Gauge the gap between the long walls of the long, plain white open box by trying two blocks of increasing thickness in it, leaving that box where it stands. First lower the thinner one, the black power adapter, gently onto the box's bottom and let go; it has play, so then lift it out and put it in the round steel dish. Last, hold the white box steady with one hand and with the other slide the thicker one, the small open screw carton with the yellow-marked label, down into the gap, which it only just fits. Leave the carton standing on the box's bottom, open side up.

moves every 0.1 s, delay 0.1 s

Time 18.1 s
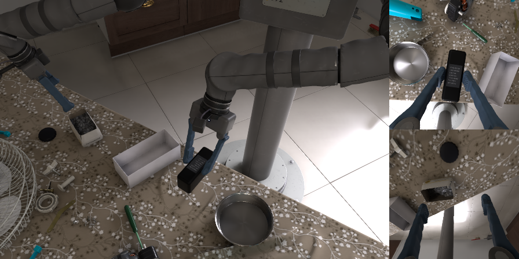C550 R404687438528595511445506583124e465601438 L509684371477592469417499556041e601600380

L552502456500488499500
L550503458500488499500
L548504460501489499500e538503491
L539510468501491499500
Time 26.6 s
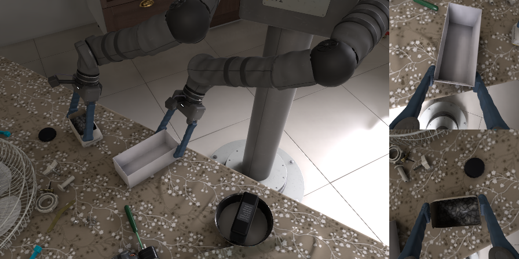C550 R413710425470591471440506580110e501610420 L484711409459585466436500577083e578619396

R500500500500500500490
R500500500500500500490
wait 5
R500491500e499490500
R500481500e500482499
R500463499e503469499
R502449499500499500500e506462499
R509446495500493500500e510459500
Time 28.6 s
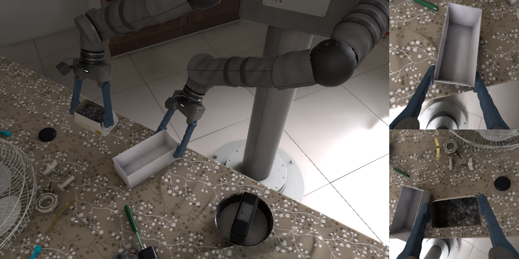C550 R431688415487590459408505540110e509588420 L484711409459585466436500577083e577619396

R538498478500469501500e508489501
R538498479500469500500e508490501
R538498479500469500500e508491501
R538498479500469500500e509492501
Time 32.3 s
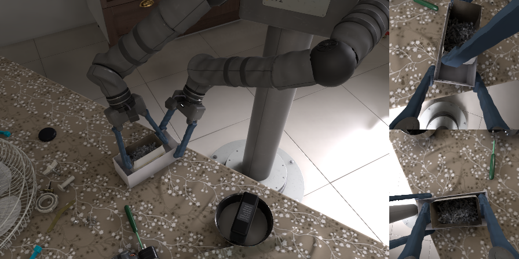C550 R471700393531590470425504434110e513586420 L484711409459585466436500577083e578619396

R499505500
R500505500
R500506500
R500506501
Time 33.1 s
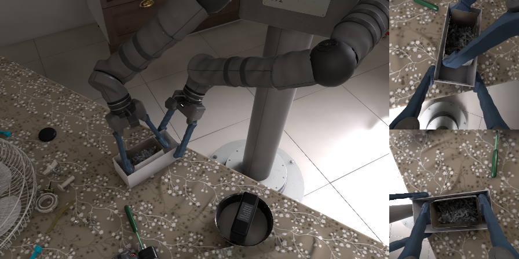C550 R471705393531590470425504434110e512590419 L484711409459585466436500577083e578619396

R500505500
R500505500
R500506500
R500506501
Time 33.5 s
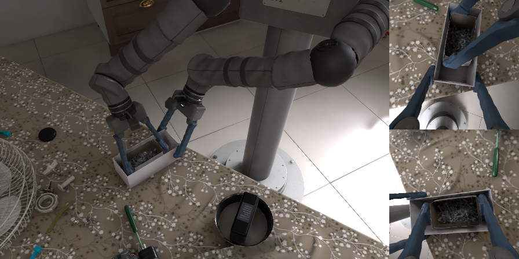C550 R471707393531590470425504434110e512592419 L484711409459585466436500577083e578619396

R499505501
R500498501
hold
hold
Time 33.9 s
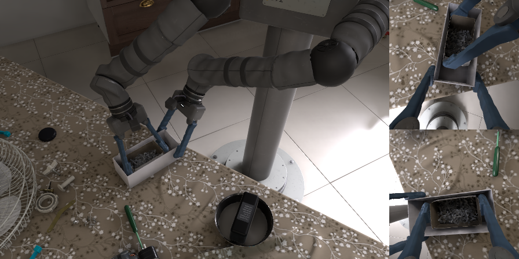C550 R471708393531590469425503434110e512593419 L484711409459585466436500577083e577619396

hold
hold
hold
R500500500500500499510
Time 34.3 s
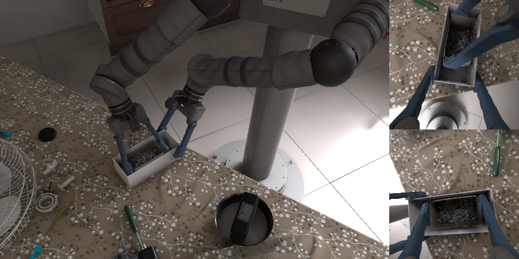C550 R471708393531590470425504434110e512592419 L484711409459585466436500577083e577619396

R500500500500500499507
hold
hold
hold
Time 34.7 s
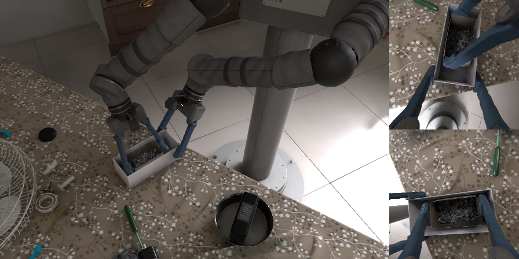C550 R471708393532590470425504434115e511593419 L484711409459585466436500577083e577619396

hold
R500498500
R500493500
R500485500 L500500500500500500524
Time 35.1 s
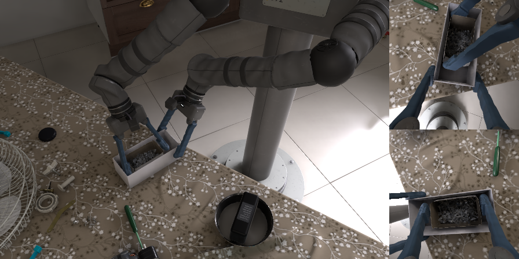C550 R471708393532590470425505434117e511593419 L484711409459585466436500577083e577619396

R501477501
R500468501
R497459502
R490453505
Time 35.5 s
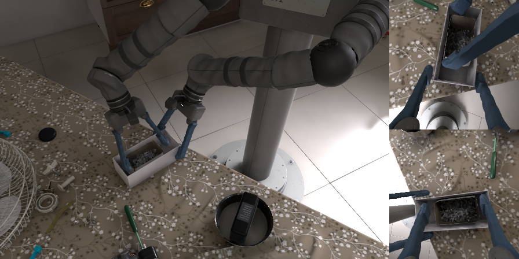C550 R471701393532590470425504434117e513587420 L484711409459585466436500577107e577619396

R477455510501500500500
R466461514
R460468515
R463473514
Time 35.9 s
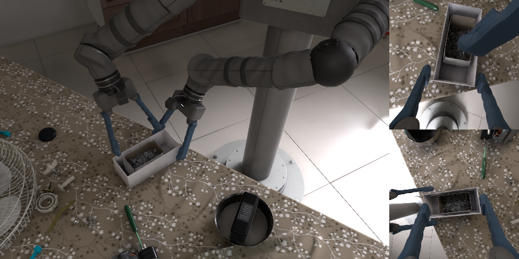C550 R465686396531590470424504435117e511577422 L484711409459585466436500577107e577619396

R471479512
R480486508 L502498501
R489493504 L506492505
L513482510
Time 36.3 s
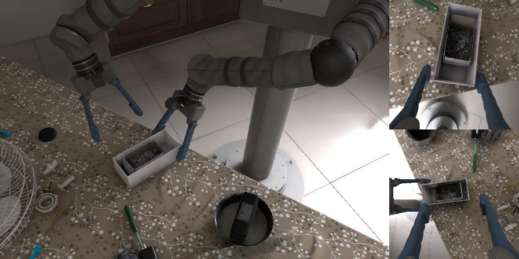C550 R454678400532590470425505435117e502573426 L484711409459585466436500577107e578619396

L521471517
L529462519
L538458517
L544459510
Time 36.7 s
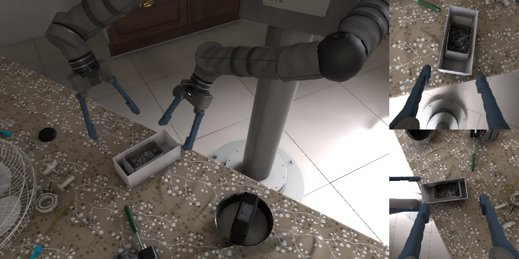C550 R452677400532590470425505434117e501572426 L491702414459585466436500577107e580611393

L548462502e531467480
L545467497
L537475495
L526483496
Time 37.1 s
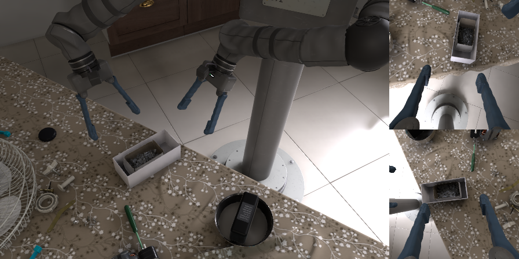C550 R452677400532590470425505434117e501572426 L506689416458585466436500577107e589599386

L514491498
hold
hold
hold
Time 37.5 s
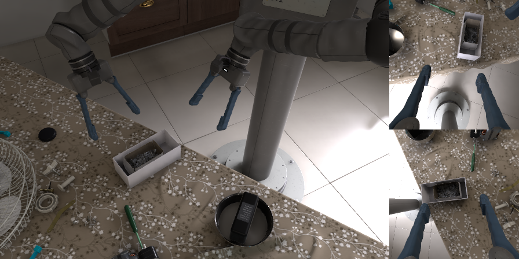C550 R452677400532590470425505435117e501572426 L513684415459585466436500577107e595595384

L500500500
hold
hold
hold
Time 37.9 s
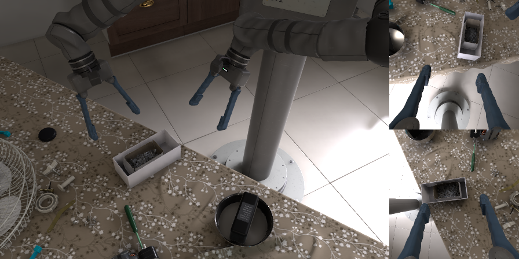C550 R452677400532590470425505435117e501572426 L513684415459585466436500577107e594595384

hold
hold
hold
hold
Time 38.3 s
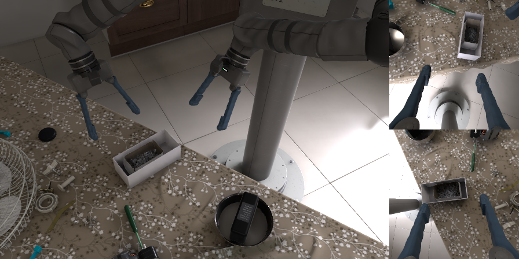C550 R452677400532590470425505435117e502572426 L513684415459585466436500577107e594595384

done
